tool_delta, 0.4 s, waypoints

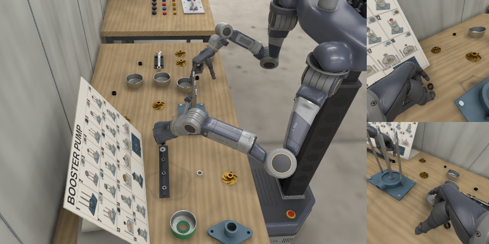R 108 885 1197, 8 92 -38, -98 0 -20, 68, tips 15 -10 124, 15 104 124, 7 43 74, -10 40 66, -21 39 60. L -50 909 848, 5 92 39, 99 0 -11, 19, tips 15 -23 124, 16 -70 125, 6 -43 74, -10 -40 66, -21 -39 60. Base. Camera 959, 2 70 71, 100 -2 0

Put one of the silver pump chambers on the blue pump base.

R471566492494500515499t500500500i500500501m500500501r499500501l500500500 L500500500500500500499t500500500i500500500m500500500r500500500l501500499 B500500500
